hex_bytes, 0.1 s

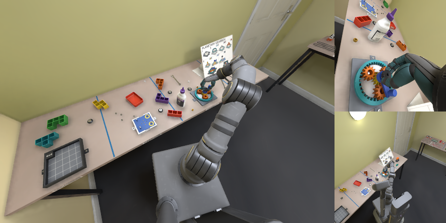R 256 518 540, 0 100 1, -97 0 26, 19, tips 14 23 104, 20 55 106, 5 55 105. Base. Camera 587, 0 82 57, 100 0 0

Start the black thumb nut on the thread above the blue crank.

8008008008017FF900F138008007F4800800800800800800800800800
